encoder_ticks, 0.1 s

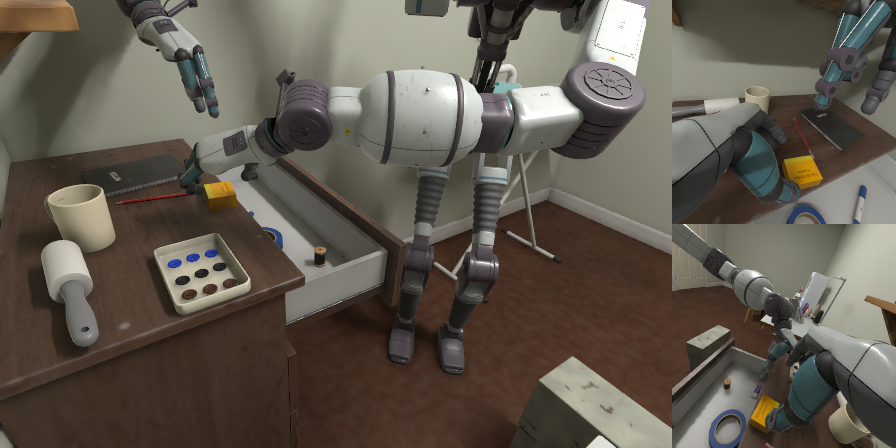R joints 26 119 -44 103 3 48 85, 466 -581 354, -3 27 -96, 73 67 16, 58, tips 22 4 154, 22 112 155, 8 54 93. L joints 86 -11 -85 69 82 -40 30, 531 -527 236, -52 -38 -76, -59 81 0, 73, tips 22 -11 153, 30 -105 155, 6 -105 154. Torso joints 487. Camera 1162 -179 557, -84 -16 -52, -21 98 4
2341,3402,1547,3222,2078,2596,3013,58,22,4,154,22,112,155,8,54,93,3026,1926,1083,2837,2977,1590,2393,73,22,-11,153,30,-105,155,6,-105,154,487

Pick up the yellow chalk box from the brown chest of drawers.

2341,3402,1547,3222,2078,2596,3013,58,22,4,154,22,112,155,8,54,93,3011,1913,1075,2822,2965,1600,2392,74,22,-12,153,30,-105,155,6,-105,154,487
